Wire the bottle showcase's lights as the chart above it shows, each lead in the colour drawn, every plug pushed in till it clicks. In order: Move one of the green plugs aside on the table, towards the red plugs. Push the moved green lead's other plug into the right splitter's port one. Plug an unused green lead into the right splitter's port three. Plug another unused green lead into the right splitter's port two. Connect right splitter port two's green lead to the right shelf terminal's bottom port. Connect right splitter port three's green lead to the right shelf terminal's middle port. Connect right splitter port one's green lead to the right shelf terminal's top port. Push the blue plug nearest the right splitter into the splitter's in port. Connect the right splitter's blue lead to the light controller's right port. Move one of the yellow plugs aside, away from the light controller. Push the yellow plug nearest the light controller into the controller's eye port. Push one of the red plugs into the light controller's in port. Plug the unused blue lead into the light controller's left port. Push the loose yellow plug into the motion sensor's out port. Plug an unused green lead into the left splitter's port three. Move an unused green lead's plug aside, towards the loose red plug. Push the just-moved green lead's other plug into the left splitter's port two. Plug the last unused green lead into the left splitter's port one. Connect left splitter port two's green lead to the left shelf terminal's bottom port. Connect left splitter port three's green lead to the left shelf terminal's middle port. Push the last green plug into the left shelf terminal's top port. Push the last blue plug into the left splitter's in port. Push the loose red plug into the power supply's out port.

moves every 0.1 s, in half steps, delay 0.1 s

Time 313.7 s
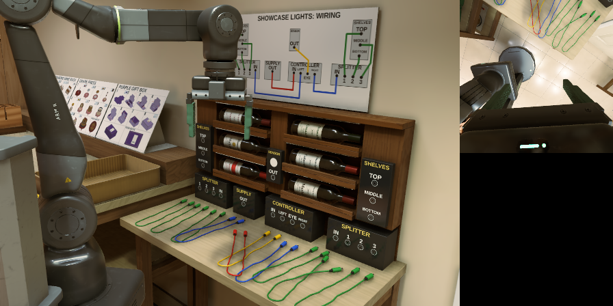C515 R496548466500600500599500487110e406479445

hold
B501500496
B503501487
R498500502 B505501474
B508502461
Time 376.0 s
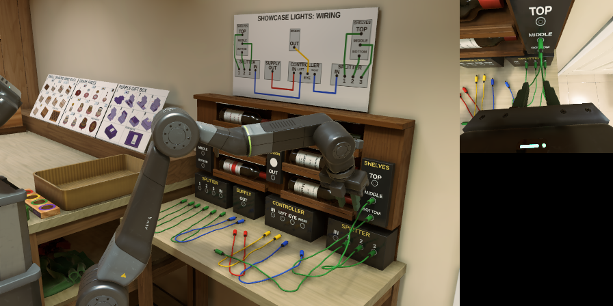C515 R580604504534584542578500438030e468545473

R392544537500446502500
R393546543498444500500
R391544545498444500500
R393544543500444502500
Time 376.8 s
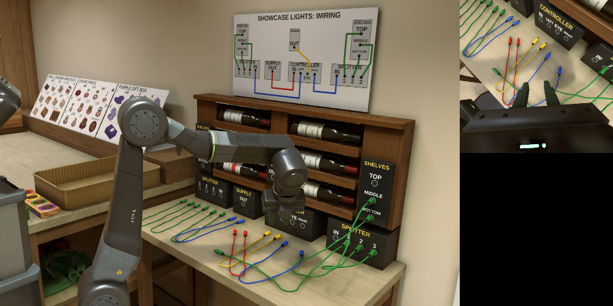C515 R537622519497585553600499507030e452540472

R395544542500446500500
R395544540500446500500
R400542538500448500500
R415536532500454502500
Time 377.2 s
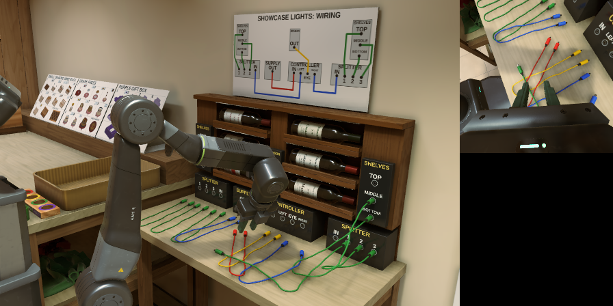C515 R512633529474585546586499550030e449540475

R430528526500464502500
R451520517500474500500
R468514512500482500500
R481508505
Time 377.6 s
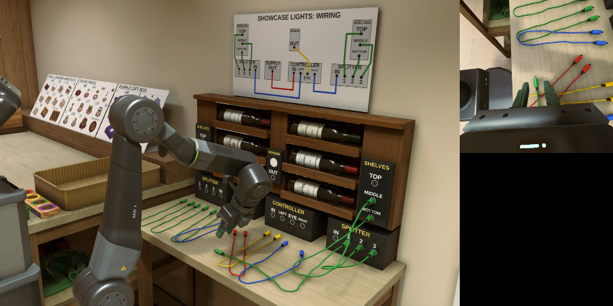C515 R498639534463585537570500571030e448540478

R492502503500496500500
R496498499
hold
hold
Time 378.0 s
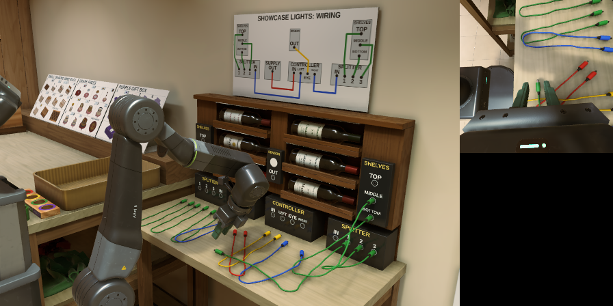C515 R494641535460585534565500576030e448540479

hold
hold
hold
R500500500
R502502500
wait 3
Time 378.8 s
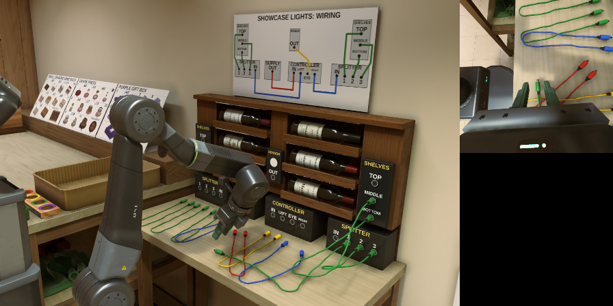C515 R495641535460585534566500576030e448540479

R500512498
R504530499
R504546501
R502552500500502500500
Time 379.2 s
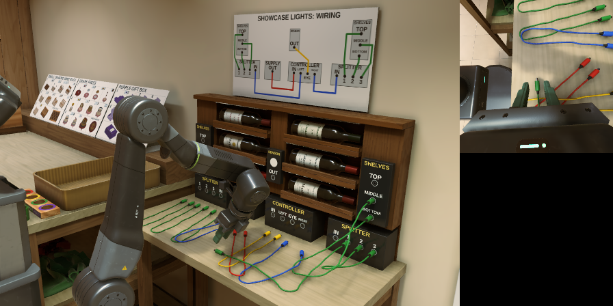C515 R496645535460585535566500576030e450541480

R500546500
R500534500
R498522500
R498514498
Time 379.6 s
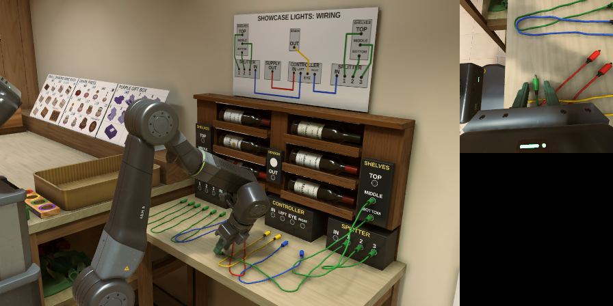C515 R496654536460585535566500575030e455543484

R498506498
hold
hold
R500500500500500500470
hold
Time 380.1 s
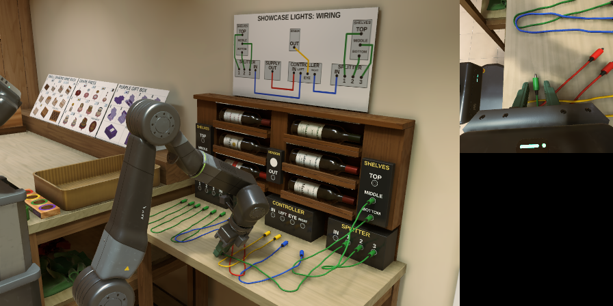C515 R496656535460585535566500575030e456543485

hold
R498498500
hold
hold
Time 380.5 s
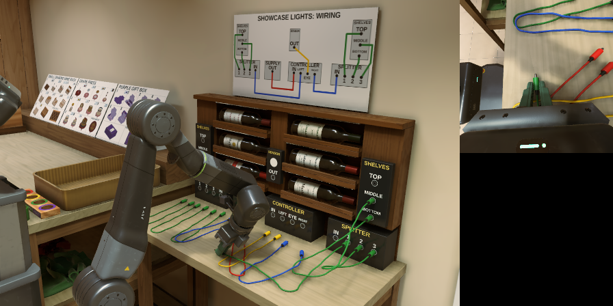C515 R496656535460585535566500575012e456543485

hold
hold
R498490500
R498472500
R500450498
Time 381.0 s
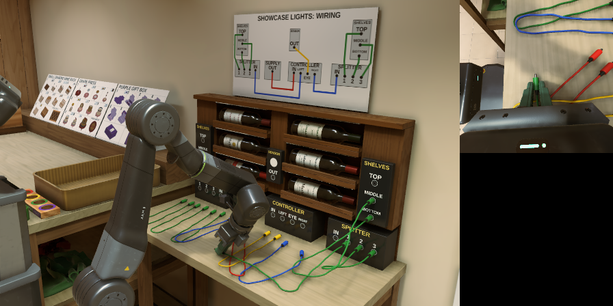C515 R496655536460585535566500575012e456543485

R502430498
R513420494502508500500
R534416487502518500500
R555422480500530502500
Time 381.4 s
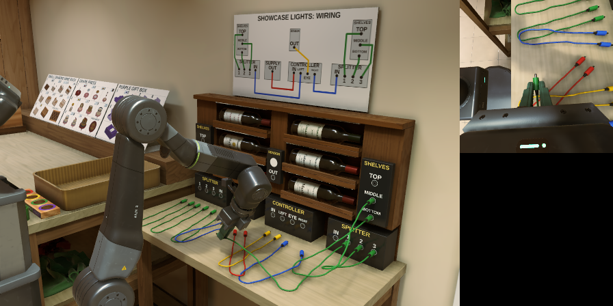C515 R498640535462585537569499572012e449540479

R572434476500538502500
R583442473500542500500
R585444472500544500500
R585446472500544500500
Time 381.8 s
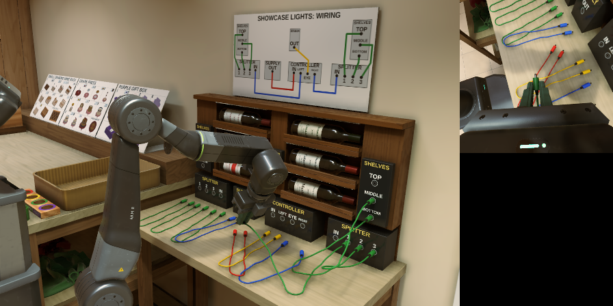C515 R514625529473585546587500550012e448540474

R585446472500546498500
R585446472500546498500
R585444472502544500500
R587444470502544500500
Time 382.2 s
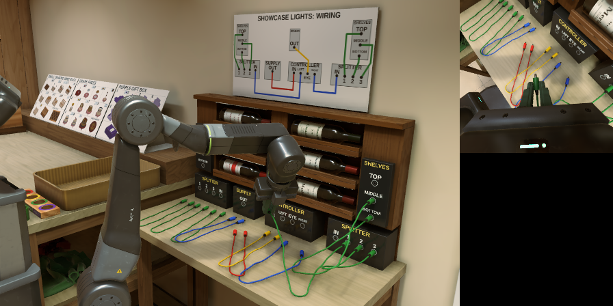C515 R533614523490585553598500518012e450540472

R587444470500546498500
R585446470500546498500
R587446472500546500500
R591450470500546500500
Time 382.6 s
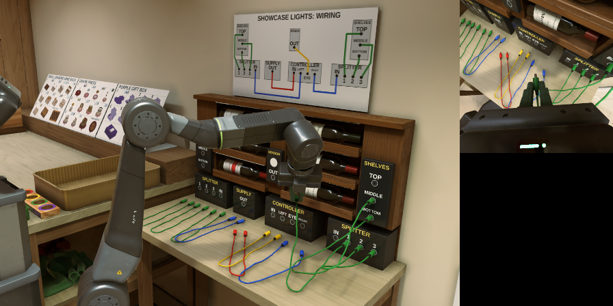C515 R552602516508584553599500484012e454541471

R593458471500546498500
R597464473500546498500
R598472476500546498500
R601484486500542498500
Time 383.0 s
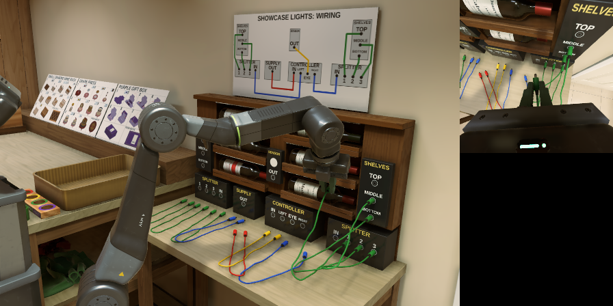C515 R570594511523584549590501456012e463544473

R601492500500538498500
R591498517500528500500
R568500530500516498500
R546502533500506498500
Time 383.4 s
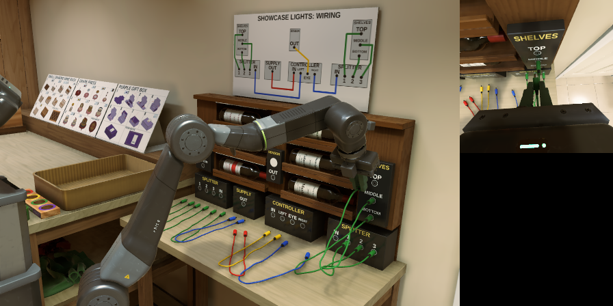C515 R593592511536584540573501432012e478551477

R527500526
R514500516
R505498509
hold
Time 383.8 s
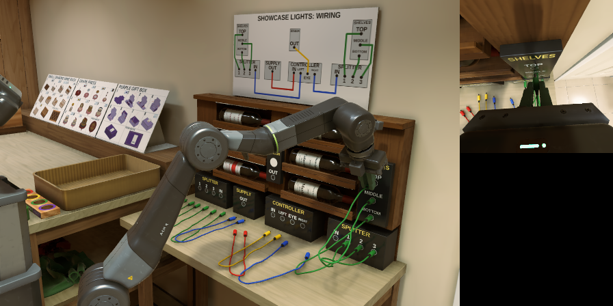C515 R599593516537584540572501431012e486556481

hold
R498498500
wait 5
R494496501
hold
hold
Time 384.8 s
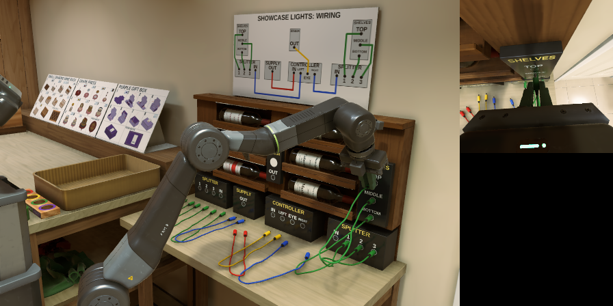C515 R599592516537584540573501431012e486556481

hold
hold
R499498504
R501498506
R503498508
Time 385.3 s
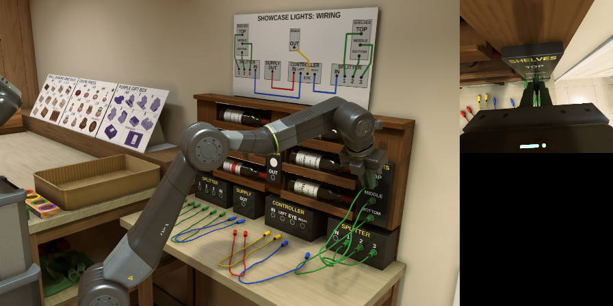C515 R599592517537584540573501431012e486556481

R503498507
R505498507
R505498507
R503498508
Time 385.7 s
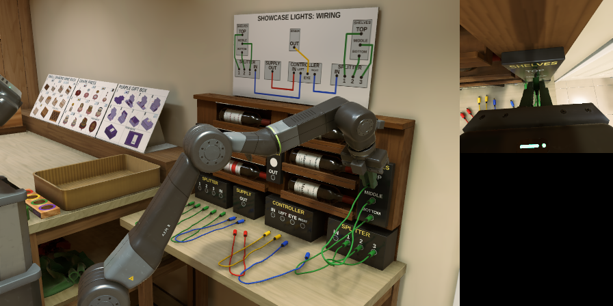C515 R601592518537584540573501431012e488558482

R503498508
R505498509
R507498511
R507498511
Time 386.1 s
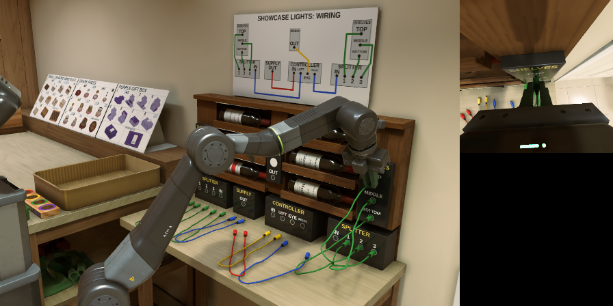C515 R602592519536585539572501431012e489559483

R509498511
R505498509
hold
hold
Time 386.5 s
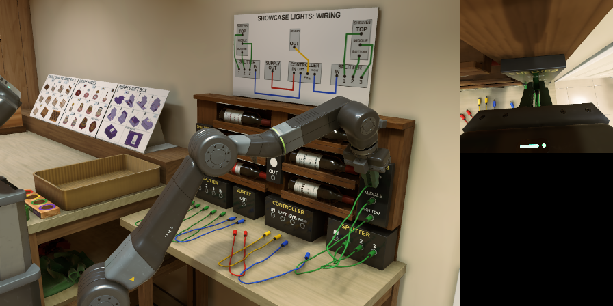C515 R603592520536585539573501431012e491561484

hold
R501498506500502498518
R499498504
hold
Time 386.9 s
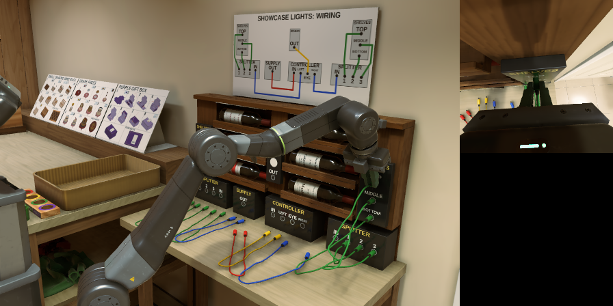C515 R603592520536585538572500431012e491560484

hold
hold
hold
hold
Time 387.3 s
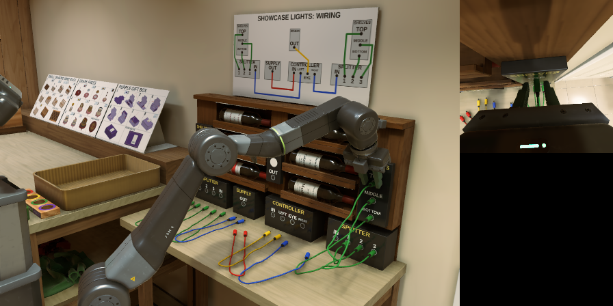C515 R603593521537585539572500431030e491560484

hold
hold
hold
R496498497
hold
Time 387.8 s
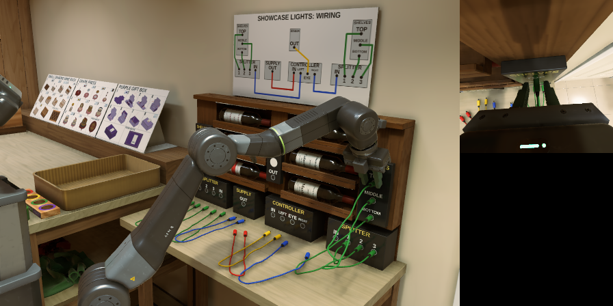C515 R603592521537584539572500431030e490560484

hold
hold
R487484490
R475472480500498500500
R451468475
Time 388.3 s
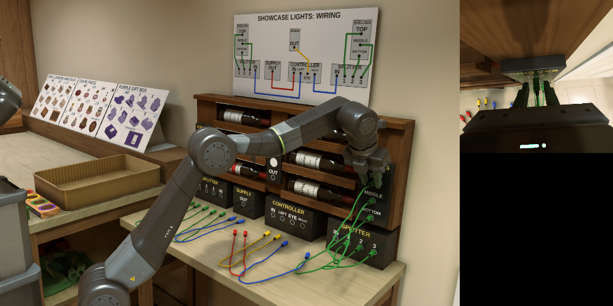C515 R602592520537584539572500431030e490559484

R428476478498496500500
R406492491498492500500
R396514506500490502500
R403540517500486502500
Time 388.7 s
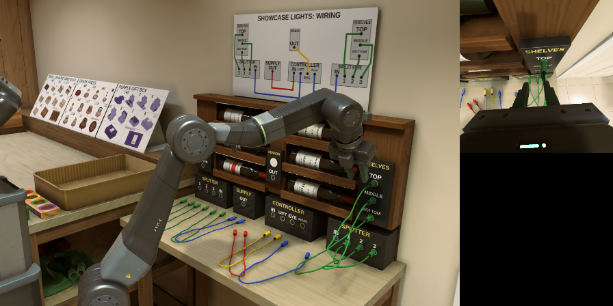C515 R588587516536584540574500433030e476550479

R414562522500484500500
R436582525500482500500
R454592526500480500500
R470600528500480502500
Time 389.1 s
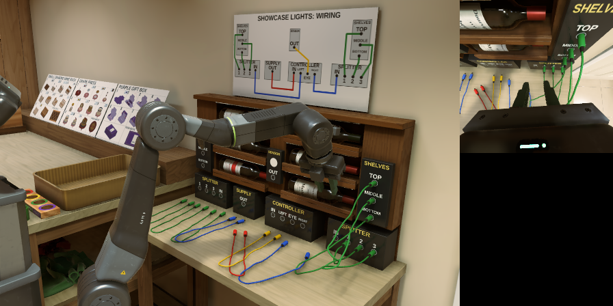C515 R572598519532584543580500440030e461543476

R476604529498480502500
R482604528498480500500
R484600528500482500500
R485586522500484500500
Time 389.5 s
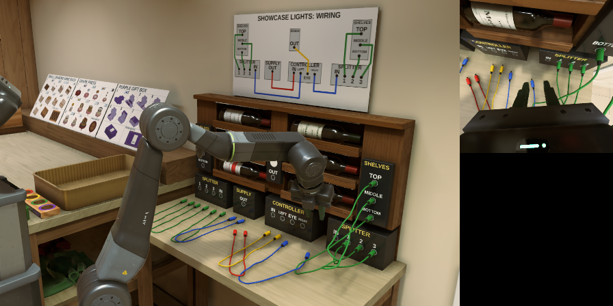C515 R565622526524585547589500455030e464545479

R487570518500486500500
R490548513
R493532507500494500500
R495514503
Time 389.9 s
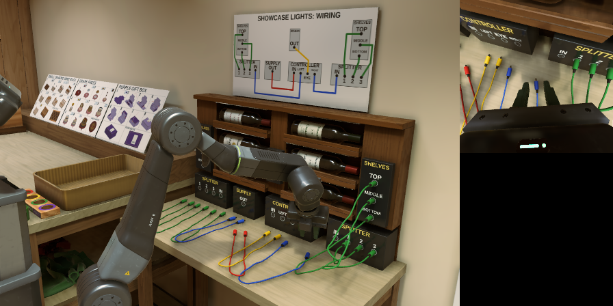C515 R563639531519585549593500464030e470548482

R498506502
hold
hold
hold
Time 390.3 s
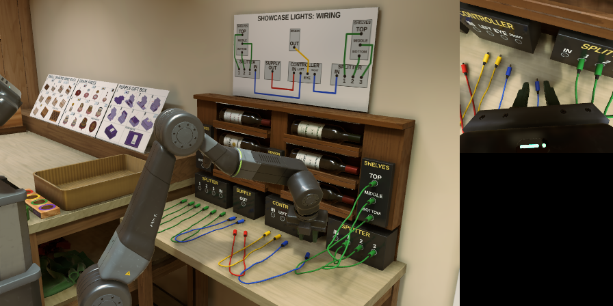C515 R563641531518585549594500465030e471548482

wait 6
R498514500
R500530502
R500544502
R498550500
R498546498
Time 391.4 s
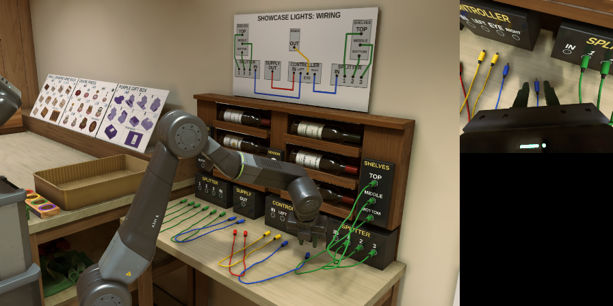C515 R563647532518585549594500465030e474550483

R498534500
R498522500
R498514500
hold
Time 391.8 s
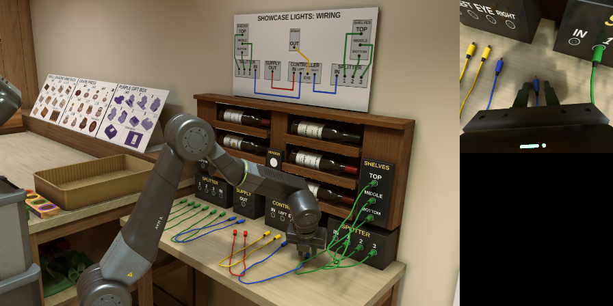C515 R563654532518585550594500465030e477552485

hold
hold
R495498495
R493498491
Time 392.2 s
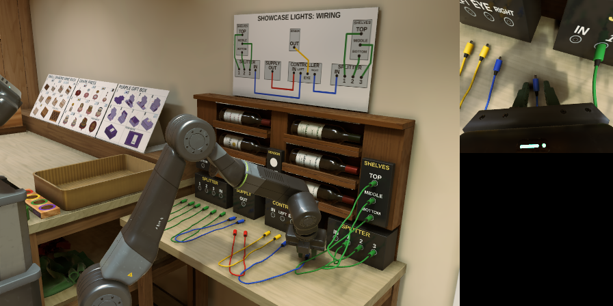C515 R563656532518585549594500465030e478552485

R495498491
hold
hold
hold
R498498500500500500470
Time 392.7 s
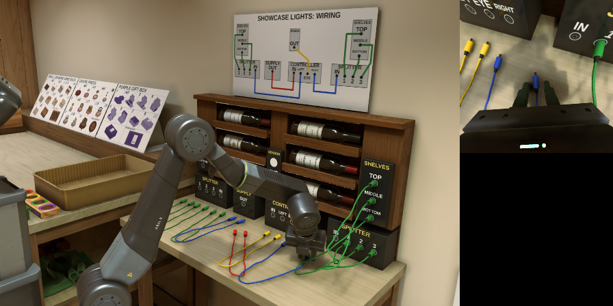C515 R563656530518585550594500465030e477552484

hold
hold
hold
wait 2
R498496500
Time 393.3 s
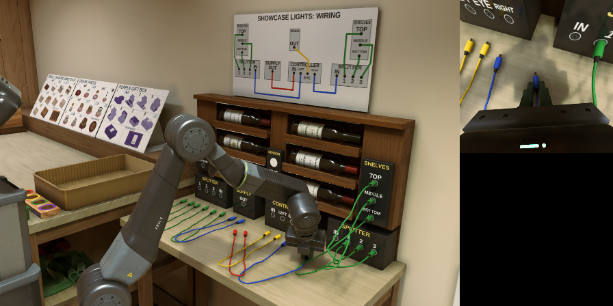C515 R563656530518585549594500465012e477552484

R500482500
R502464500
R504444501
R510432503500504498500
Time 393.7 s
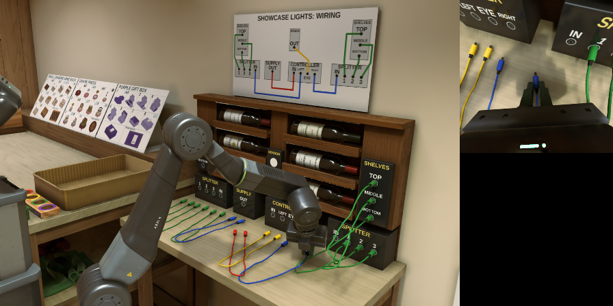C515 R563652530518585549594500465012e476551484

R525430506502516498500
R541438508502530500500
R551462509502540498500
R553490512503544496500
